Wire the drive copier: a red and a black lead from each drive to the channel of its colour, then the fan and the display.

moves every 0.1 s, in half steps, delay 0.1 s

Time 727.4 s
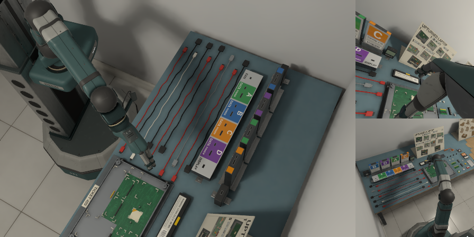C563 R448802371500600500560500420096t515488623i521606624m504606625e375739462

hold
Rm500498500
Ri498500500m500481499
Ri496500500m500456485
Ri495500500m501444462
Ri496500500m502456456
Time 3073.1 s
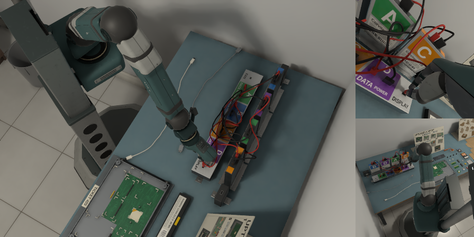C563 R498838376491599495580504440000t515539624i517552625m506544567e445709425

R499498497508506502500
R499498497508508502500
R499500497508510502500
R500500496510510503500
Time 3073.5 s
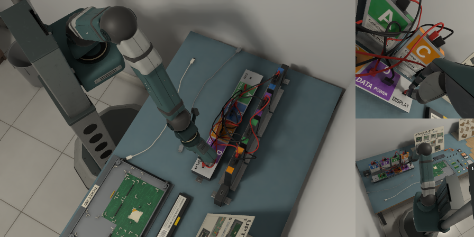C563 R498838375490599500577508436000t515539624i517552625m506544567e445710425

R498500495508510502500
hold
R500498500502502501500
hold
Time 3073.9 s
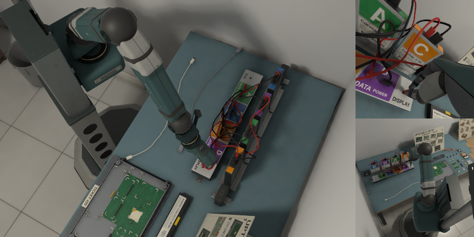C563 R498838375489599506573512433000t515539624i517552625m506544567e445710424

R500500500
hold
hold
R501502498
R502504496
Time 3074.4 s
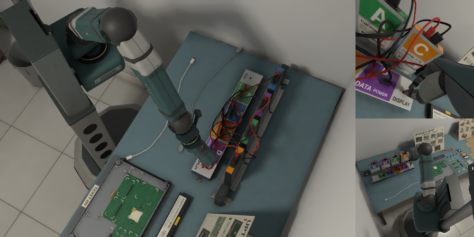C563 R498838375489599506573512433000t515539624i517552625m506544567e445710424

R502504496
R501504498
R500504500
R500504500
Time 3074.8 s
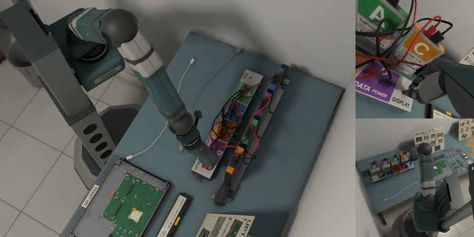C563 R498839374489599506573512433000t515539624i517552625m506544567e445711423

R500504500
R500506500
hold
hold
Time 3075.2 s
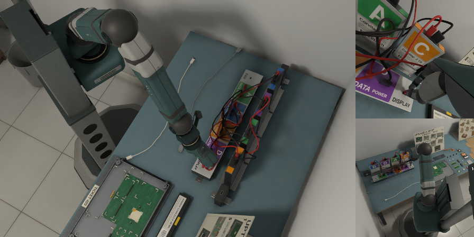C563 R498839374489599506573512433000t515539624i517552625m506544567e445711423

R500502500
R500498500
R500496500
R500494500
hold
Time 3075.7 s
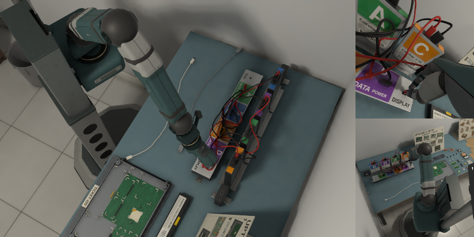C563 R498838374489599506573512433000t515539624i517552625m506544567e445711424

hold
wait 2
R499498502
hold
hold
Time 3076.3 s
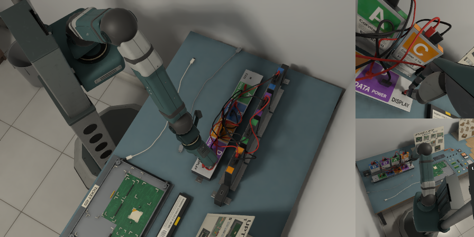C563 R498838374489599506573512433000t515539624i517552625m506544567e445710424

R499500502
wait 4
R500502500497500496500
R499502502495500496500
R499500502494500495500
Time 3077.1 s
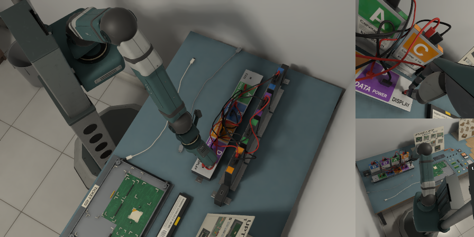C563 R498838375490599505573510433000t515539624i517552625m506544567e445710424

R499500502495500493500
R499500502495500493500
R499500502495500493500
R499500502495500496500
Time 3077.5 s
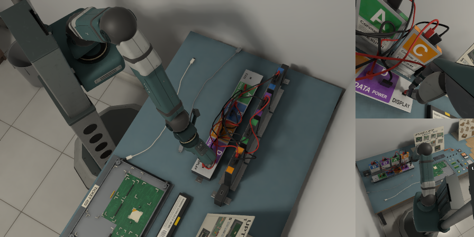C563 R498838375495600500574504432000t515539624i517552625m506544567e445710424

hold
hold
R501500498503500504500
R501500498505500504500
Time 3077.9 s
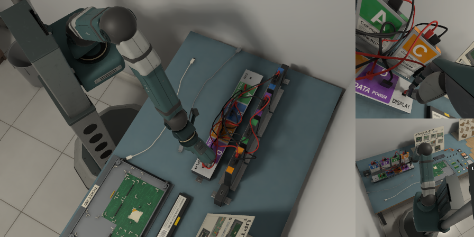C563 R498838375496600499574502432000t515539624i517552625m506544567e445710424

R501500498505500504500
R500500500506500505500
R501500498505500507500
R501500498506500505500
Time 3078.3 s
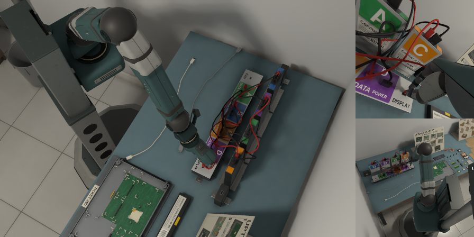C563 R498838375492600503573508433000t515539624i517552625m506544567e445710424

hold
hold
R502500496
R503502495
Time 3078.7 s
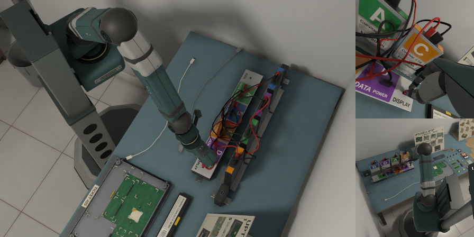C563 R498838375490599505573511433000t515539624i517552625m506544567e445710424

R504504497
hold
R500502500
R497504501
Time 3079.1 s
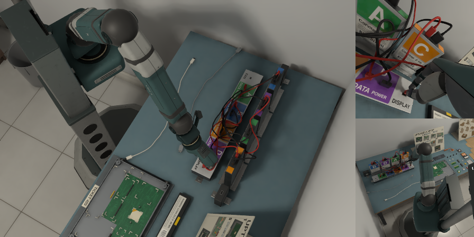C563 R499839374490599505573511433000t515539624i517552625m506544567e445711424

hold
R500506500
hold
hold
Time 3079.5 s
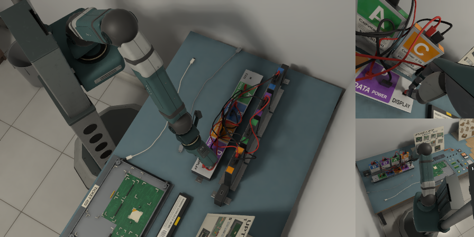C563 R499839374490599505573510433000t515539624i517552625m506544567e445711423

hold
R500502500
R500498500
R500496500
R499494502
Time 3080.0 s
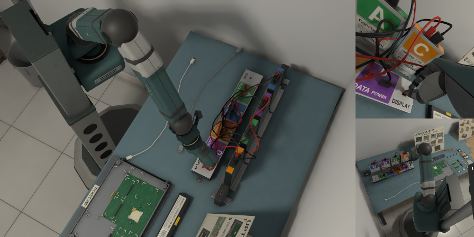C563 R499839374490599505573511433000t515539624i517552625m506544567e445711424

hold
hold
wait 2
R497498501
R496498503502500501500
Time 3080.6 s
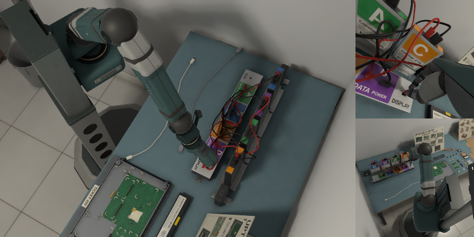C563 R499838374490599505573511433000t515539624i517552625m506544567e445710424

R496500503
hold
R496500503
hold
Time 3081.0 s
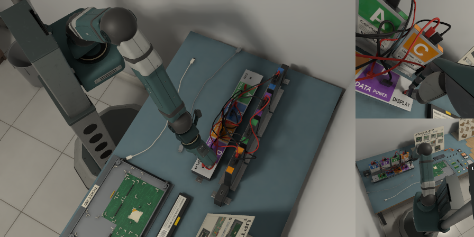C563 R498838375490599506573512433000t515539624i517552625m506544567e445710424

hold
hold
R500502500
R500504500
R501504498
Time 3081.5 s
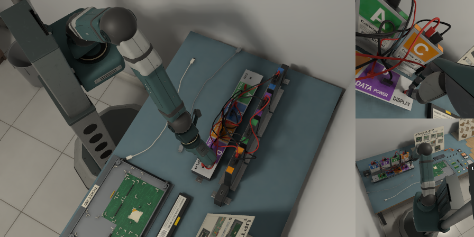C563 R498838375490599506573512433000t515539624i517552625m506544567e445710424

R501504498
R500504500
hold
R499504502
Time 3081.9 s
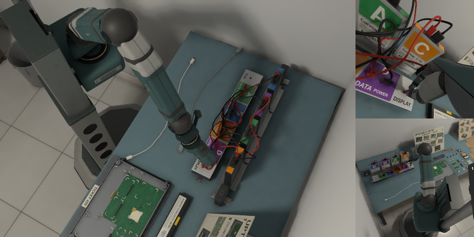C563 R498839375490599506573511433000t515539624i517552625m506544567e445710424

R500504500
hold
hold
R500500500
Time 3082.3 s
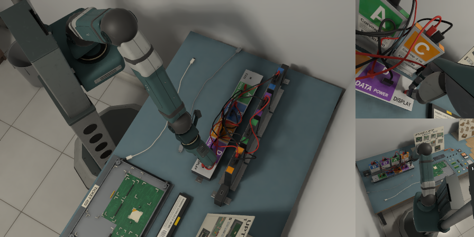C563 R498839375490599506573511433000t515539624i517552625m506544567e445711424

R500498500
R500494500
R500492500
hold
hold
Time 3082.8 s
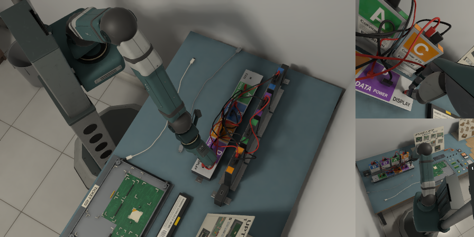C563 R498838375490599506573511433000t515539624i517552625m506544567e445710424

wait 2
R501502498
R502504496
hold
R499500497
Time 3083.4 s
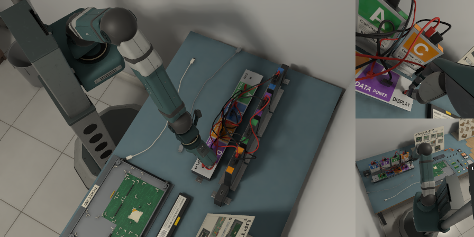C563 R498839375490599506573512433000t515539624i517552625m506544567e445710424

R499500497
R501500498
hold
hold
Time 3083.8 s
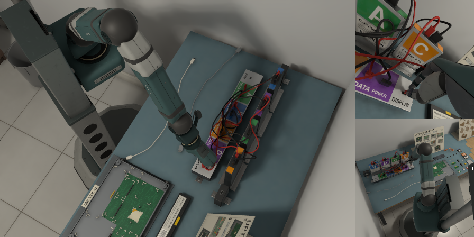C563 R498839374490599506573512433000t515539624i517552625m506544567e445711424

hold
R499500502496500498500
R499498502494500495500
R498498504493500492500
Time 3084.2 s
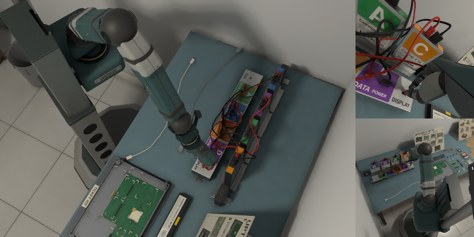C563 R498838374491600504573509433000t515539624i517552625m506544567e445710424

R497500505491500491500
R498500504491500491500
R498500504491500491500
hold
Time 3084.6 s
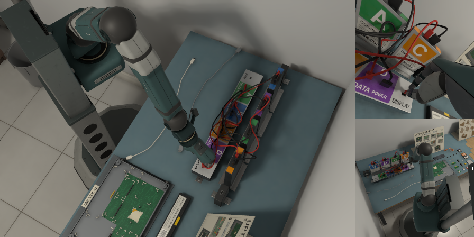C563 R498838375498600497574499432000t515539624i517552625m506544567e444710424

hold
hold
R502498501499492506500
R504498502498486513500
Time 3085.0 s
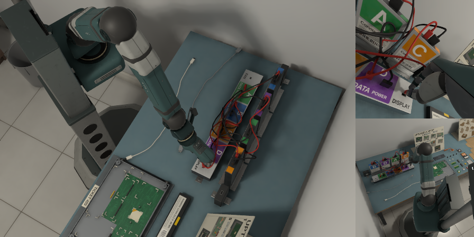C563 R498838375497600496575500434000t515539624i517552625m506544567e445709425

R505498503499482515500
R505500504498480517500
R505500503498478517500
R503502504499480515500
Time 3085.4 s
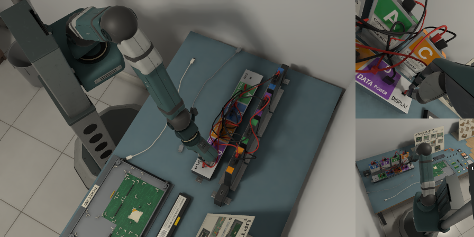C563 R499838375486599494583509446000t515539624i517552625m506544567e445710425

R501500503500488509500
hold
hold
hold
R500502500
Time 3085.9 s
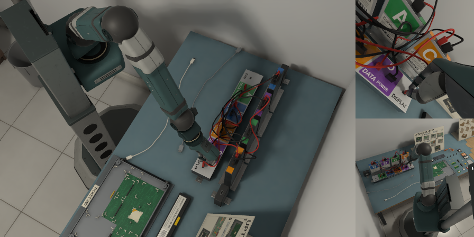C563 R499838376482598493586512450000t515539624i517552625m506544567e446710425

R499504502
R499504502
hold
R500502500
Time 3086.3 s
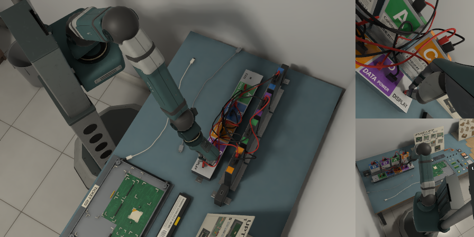C563 R499839376482598493586512450000t515539624i517552625m506544567e446710425

R498504499
hold
hold
R500504500
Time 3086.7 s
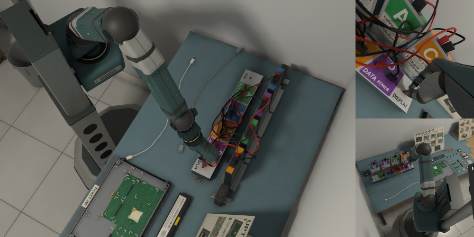C563 R499839376482598493586512450000t515539624i517552625m506544567e446710425

hold
hold
R499500502
R499498502
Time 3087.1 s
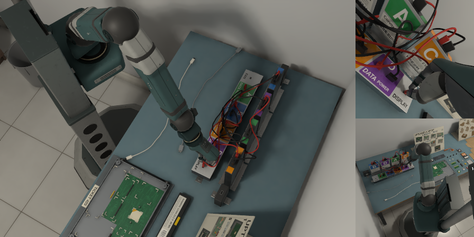C563 R499839376482598493586512450000t515539624i517552625m506544567e446710425

R500496500
R500494500
hold
R500498500
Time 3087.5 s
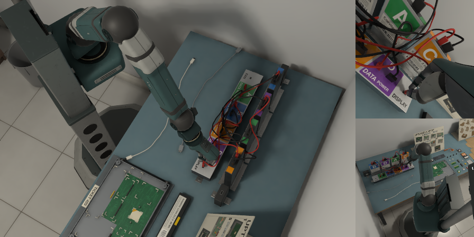C563 R499838376482598493586512450000t515539624i517552625m506544567e446710425

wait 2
R500500500502506496500
R499500497502512492500
R499500497503516490500
R499500497503518488500
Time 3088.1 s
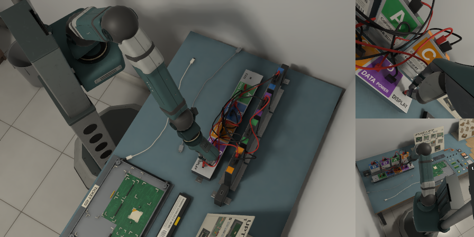C563 R499838376485599495583509445000t515539624i517552625m506544567e445710425

R499498497503518488500
R498498499503516490500
R498500499501510494500
hold
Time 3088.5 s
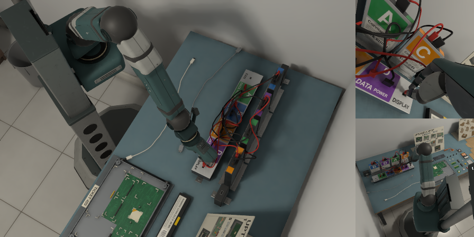C563 R499838376493600499576505436000t515539624i517552625m506544567e445709425

R500500500500500500500
hold
hold
R500500500502502501500
R499500497505502503500
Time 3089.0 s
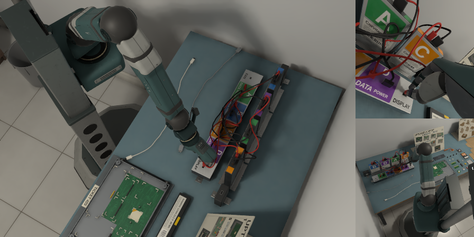C563 R499838376493600499576504435000t515539624i517552625m506544567e445709425

R499500497507504503500
R498500499507504503500
R500498500507504503500
R500498500506502505500
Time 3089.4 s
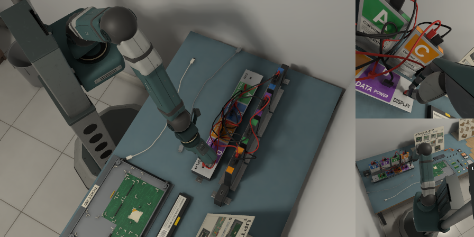C563 R498838376491600504574509433000t515539624i517552625m506544567e445710425

hold
hold
hold
R501502498
hold
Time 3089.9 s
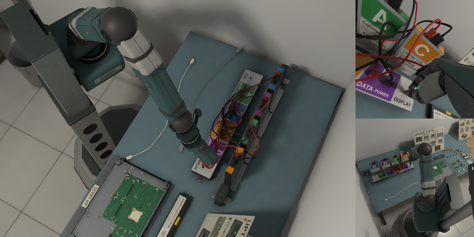C563 R498838376489599506573512433000t515539624i517552625m506544567e445710424

hold
R501500498
hold
R501500498
hold
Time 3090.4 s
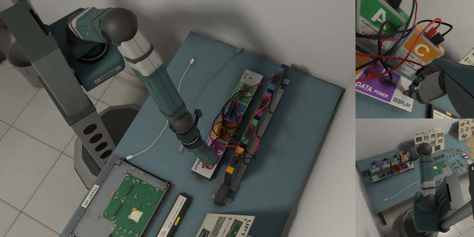C563 R499838375489599506573512433000t515539624i517552625m506544567e445710424

hold
R503502499
hold
R503504499
hold
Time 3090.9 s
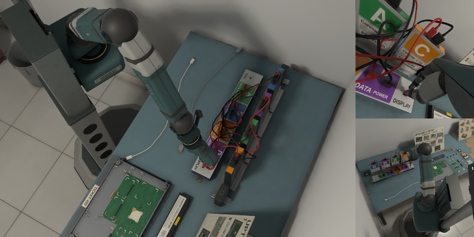C563 R499839375489599506574512433000t515539624i517552625m506544567e446711424

R500504500
R499504502
R499504502
R500506500
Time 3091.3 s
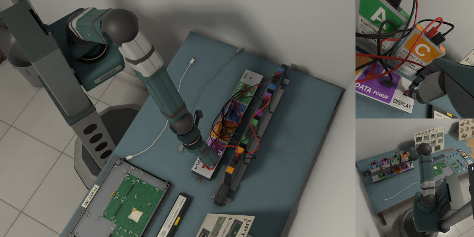C563 R499839375489599506574512433000t515539623i517552624m506544567e446711424

hold
hold
R500502500
R499498502
R499494502
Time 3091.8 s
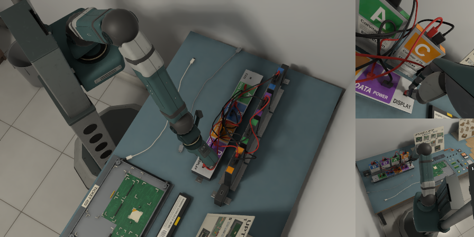C563 R499839375489599506574512433000t515539623i517552624m506544567e446711424

R500492500
R500494500
hold
hold
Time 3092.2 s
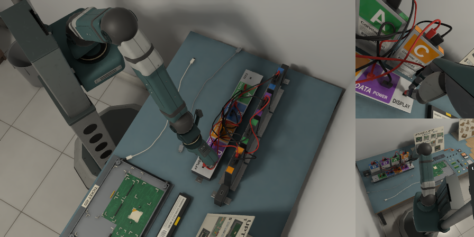C563 R499838375489599506574512433000t515539623i517552624m506544567e445710424

R498502499
R497504501500502500500
R497504501
R500504500
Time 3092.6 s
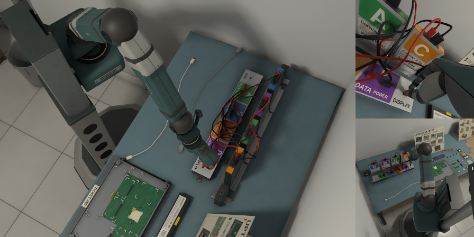C563 R499839375489599506573512433000t515539623i517552624m506544567e445710424

hold
R498502499
R498502499
R500504500
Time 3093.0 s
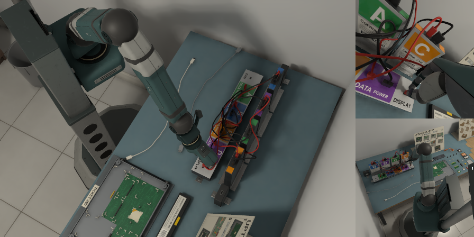C563 R499839375489599506573512433000t515539623i517552624m506544567e445711424

hold
hold
R500500500
R500498500
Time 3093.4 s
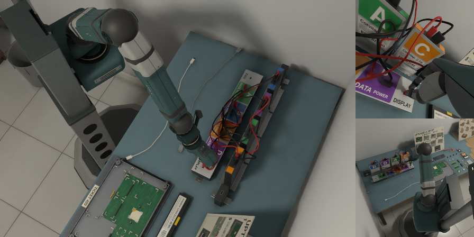C563 R499839375489599506573512433000t515539623i517552624m506544567e445711424

R500496500
hold
R500496500
hold
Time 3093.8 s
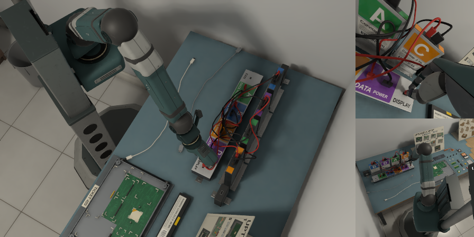C563 R499838375489599506573512433000t515539623i517552624m506544567e445710424

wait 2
R499498502
R497498501
R496498503
hold
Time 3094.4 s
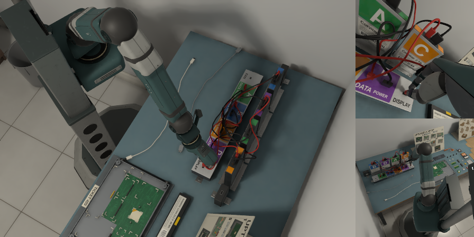C563 R498838375489599506573512433000t515539623i517552624m506544567e445710424

R497500501
R497500501
hold
R499500502
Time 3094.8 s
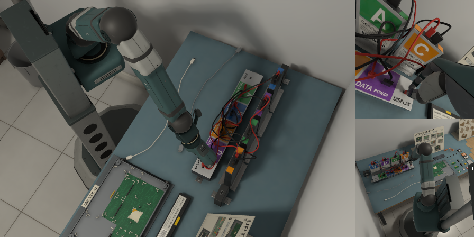C563 R498838375489599506573512433000t515539623i517552624m506544567e445710424

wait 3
R498502499
R498504499
R500504500
R500504500
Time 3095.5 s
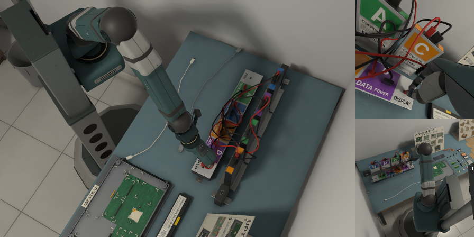C563 R498839375489599506573512433000t515539623i517552624m506544567e445710424

R500504500
R500504500
hold
hold
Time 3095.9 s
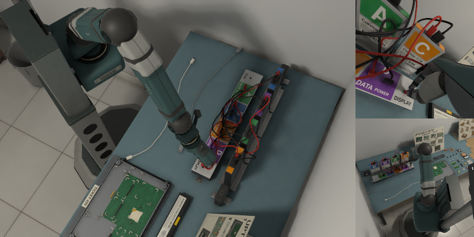C563 R498839375489599506573512433000t515539623i517552624m506544567e445710424

hold
R500498500
R500496500
R500494500
Rt501505499i501496499
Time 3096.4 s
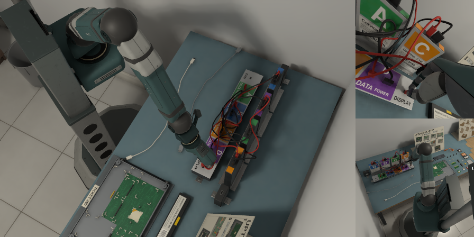C563 R498839375489599506573512433000t515539623i517552624m506544567e445710424

Rt501506498i501495498
Rt501507498i501494498m500501499
Rm500501498
Rt501504499i500497499m500500497
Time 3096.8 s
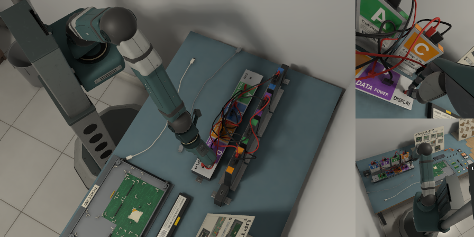C563 R498838375489599506573512433000t515540623i517550624m506544567e445710424

R501500498498506495500t501502500i500499500m500500498
R500500496496510489500t501503499m501500500
R497500496497512488500t500503501i500499501m500499510
R496500498497512488500
